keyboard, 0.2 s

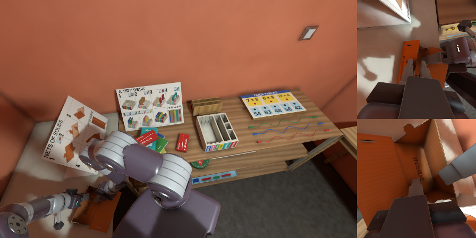R -432 931 187, -71 66 -26, -71 -65 27, 0. L -471 862 184, 11 93 36, 98 -5 -18, 21. Base. Camera 951, 0 79 62, 100 0 0

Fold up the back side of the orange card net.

R> d18 r7 s1 i2 l3 L> a4 r14 w4 x1
